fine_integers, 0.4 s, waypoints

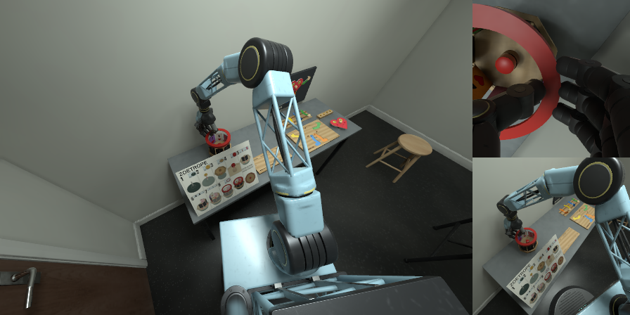R 778 264 181, 1 0 -100, 61 79 0, 12, tips 0 -18 174, 30 13 177, 0 18 178, -30 12 176. Camera 13 193 918, 59 -8 -81, -14 -99 0
77760,26404,18139,10130,29656,-10,1246,0,-1822,17445,3034,1288,17691,0,1753,17770,-3034,1242,17649

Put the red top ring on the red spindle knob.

77739,26193,17739,10153,29630,-32,0,0,771,16177,3034,3,17181,0,8,17075,-3034,167,17158
